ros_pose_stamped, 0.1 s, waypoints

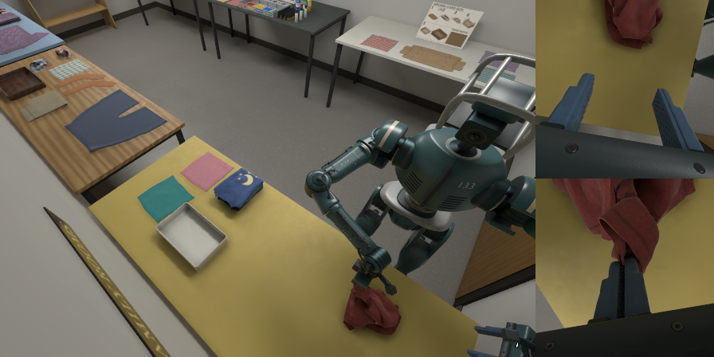R 436 -33 152, 0 0 -100, 100 -1 0, 3. L 446 276 308, 0 -42 -91, -100 0 0, 61. Base. Camera 861 -92 1125, -46 -41 -78, -65 76 -2
right_pose: {position: {x: 0.4357, y: -0.0333, z: 0.1519}, orientation: {x: 0.712, y: 0.702, z: 0.001, w: 0.001}}
right_gripper: {position: 0.0029}
left_pose: {position: {x: 0.4457, y: 0.2756, z: 0.3085}, orientation: {x: 0.692, y: -0.690, z: 0.150, w: 0.152}}
left_gripper: {position: 0.0606}
base: {forward: 0.0000, left: 0.0000, turn_left: 0.000}

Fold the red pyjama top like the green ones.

right_pose: {position: {x: 0.4354, y: -0.0331, z: 0.1508}, orientation: {x: 0.711, y: 0.703, z: 0.000, w: -0.002}}
right_gripper: {position: 0.0000}
left_pose: {position: {x: 0.4457, y: 0.2759, z: 0.3074}, orientation: {x: 0.692, y: -0.689, z: 0.150, w: 0.151}}
base: {forward: 0.0000, left: 0.0003, turn_left: 0.000}
